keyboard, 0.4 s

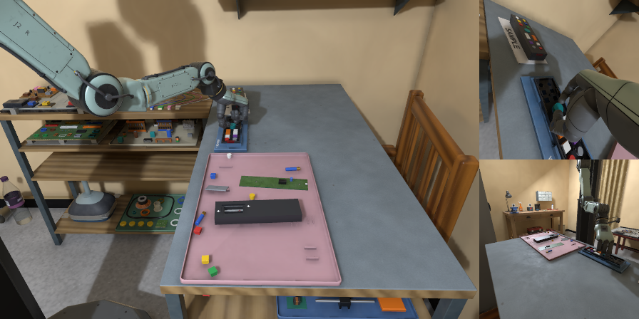R -40 529 1098, 2 100 2, 78 -2 63, 8, tips 22 36 128, 24 74 130, 8 53 83, -14 50 74. Camera 1359, -2 52 85, 100 3 0

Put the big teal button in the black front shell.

> f4 x2 thumb 0 0 1 index 0 1 1
